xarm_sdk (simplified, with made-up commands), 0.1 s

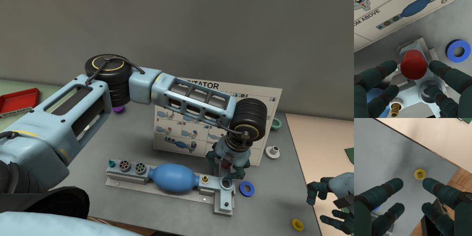R 359 -251 132, 0 0 -100, -72 -69 0, 23, tips 19 -20 131, 19 20 131, -19 20 131, -19 -20 131. L 382 -9 94, 0 0 -100, -21 -98 0, 39, tips 19 28 131, 19 -28 131, -19 -27 131, -19 27 131. Base. Camera 123 31 585, 58 27 -77, 42 -91 0
right.set_servo_cartesian([358.6, -251.1, 131.8, -179.9, 0.0, -46.4])
right.set_gripper_position(177)
right.move_thumb(18.6, -19.7, 131.5)
right.move_index(18.6, 19.7, 131.2)
right.move_middle(-18.6, 19.6, 131.2)
right.move_ring(-18.6, -19.5, 130.9)
left.set_servo_cartesian([381.5, -9.0, 94.0, -179.8, 0.0, -12.0])
left.set_gripper_position(297)
left.move_thumb(18.5, 27.6, 131.4)
left.move_index(18.6, -27.7, 131.2)
left.move_middle(-18.6, -26.9, 131.0)
left.move_ring(-18.6, 26.7, 131.2)
base.move(0.0, 0.0, 0.0)

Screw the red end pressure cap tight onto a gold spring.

right.set_servo_cartesian([358.7, -251.3, 131.6, -179.9, 0.0, -46.4])
right.set_gripper_position(178)
right.move_thumb(18.6, -19.8, 131.5)
right.move_index(18.6, 19.8, 131.1)
right.move_middle(-18.6, 19.7, 131.1)
right.move_ring(-18.6, -19.6, 130.9)
left.set_servo_cartesian([383.1, -20.9, 93.5, -179.7, 0.0, 24.4])
left.set_gripper_position(296)
left.move_thumb(18.5, 27.5, 131.4)
left.move_index(18.6, -28.4, 130.8)
left.move_middle(-18.6, -27.7, 130.9)
left.move_ring(-18.6, 26.6, 131.3)
